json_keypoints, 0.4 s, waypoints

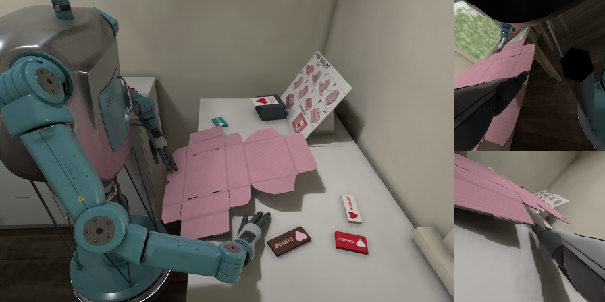R 535 -288 710, 18 25 -95, 54 78 31, 29, tips 56 104 74, 27 143 97, 5 153 102. L 219 118 718, 0 -1 -100, -60 80 -1, 30, tips 55 -104 74, 27 -145 95, 4 -152 104. Base. Camera 418 -768 1446, 6 79 -61, 100 -6 2
{"right": {"points": [513.5, -318.1, 824.0, 521.4, -306.9, 702.2, 548.3, -268.3, 717.6], "thumb": [55.6, 103.8, 74.5], "index": [26.6, 143.5, 96.5], "middle": [4.8, 153.1, 102.1]}, "left": {"points": [218.6, 119.0, 837.7, 204.2, 138.0, 717.5, 234.1, 98.4, 717.9], "thumb": [55.1, -103.9, 74.2], "index": [26.7, -145.2, 95.2], "middle": [4.1, -151.9, 104.2]}, "base": [0.0, 0.0, 0.000]}

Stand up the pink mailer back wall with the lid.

{"right": {"points": [530.1, -268.9, 823.0, 537.8, -257.7, 701.2, 564.5, -219.6, 716.3], "thumb": [55.4, 103.9, 74.5], "index": [26.5, 142.9, 97.1], "middle": [4.8, 152.7, 102.6]}, "left": {"points": [219.0, 118.6, 837.3, 203.5, 139.0, 717.2, 234.9, 97.5, 717.4], "thumb": [55.1, -103.9, 74.3], "index": [26.6, -145.4, 95.2], "middle": [4.6, -155.8, 96.7]}, "base": [0.1, -0.1, 0.000]}
